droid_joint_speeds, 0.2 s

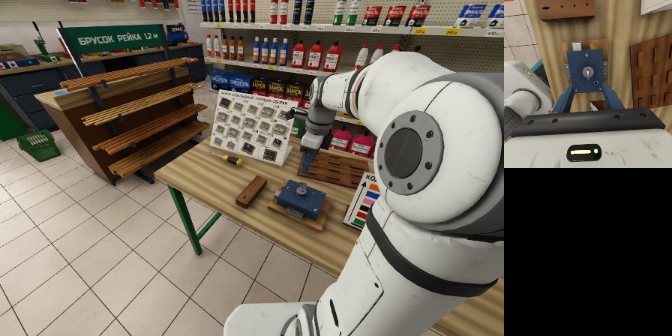R joints 7 1 106 1 73 -64, 466 -45 196, 0 1 -100, 84 -54 0, 55. Torso joints 342. Base. Camera 9 148 563, 77 -2 -64, -3 -100 0

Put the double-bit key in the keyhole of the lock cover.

[0.00, -0.04, -0.11, 0.00, 0.13, 0.02, 0.36, 0.000, 0.000, 0.000, 0.00]
